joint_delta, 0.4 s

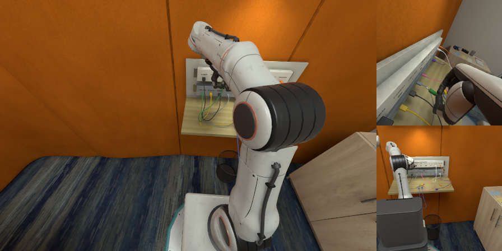R joints -16 14 79 -73 109 79, 642 16 1040, 20 0 -98, -5 -100 -1, 0, tips 24 55 155, 26 75 157, 10 64 89, -14 61 79, -31 59 72. Torso joints 353. Base. Camera 20 162 1418, 67 4 -74, 7 -100 0

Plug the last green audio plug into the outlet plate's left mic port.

R509496521507473519500t501508496i501494496m500500500r500500500l501500500 B500500500
